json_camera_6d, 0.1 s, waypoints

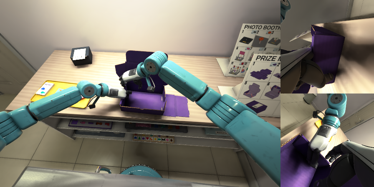R -43 -39 608, 3 40 91, -98 -19 12, 66, tips 15 6 125, 21 87 125, 4 88 125. L -91 -2 666, 19 -6 98, -98 -13 18, 3, tips 15 -43 122, 23 -60 125, 5 -60 124. Base. Head 5 54. Camera 563, 0 -58 -81
{"right": {"position": [-0.043, -0.039, 0.608], "rotation": [-0.219, 0.895, -0.388, -0.975, -0.188, 0.115], "gripper": 0.066, "thumb": [0.015, 0.006, 0.125], "index": [0.021, 0.087, 0.125], "middle": [0.004, 0.088, 0.125]}, "left": {"position": [-0.091, -0.002, 0.666], "rotation": [-0.115, 0.990, 0.085, -0.976, -0.129, 0.176], "gripper": 0.003, "thumb": [0.015, -0.043, 0.122], "index": [0.023, -0.060, 0.125], "middle": [0.005, -0.060, 0.124]}, "base": [0.000, 0.000, 0.000], "head": [0.079, 0.948]}

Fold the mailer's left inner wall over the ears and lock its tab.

{"right": {"position": [-0.042, -0.032, 0.619], "rotation": [-0.218, 0.895, -0.389, -0.975, -0.187, 0.116], "gripper": 0.066, "thumb": [0.015, 0.006, 0.125], "index": [0.021, 0.088, 0.125], "middle": [0.004, 0.087, 0.125]}, "left": {"position": [-0.091, 0.000, 0.670], "rotation": [-0.122, 0.989, 0.082, -0.975, -0.134, 0.175], "gripper": 0.000, "thumb": [0.020, -0.072, 0.105], "index": [0.020, -0.035, 0.113], "middle": [0.005, -0.050, 0.119]}, "base": [0.000, 0.001, 0.000], "head": [0.066, 0.953]}
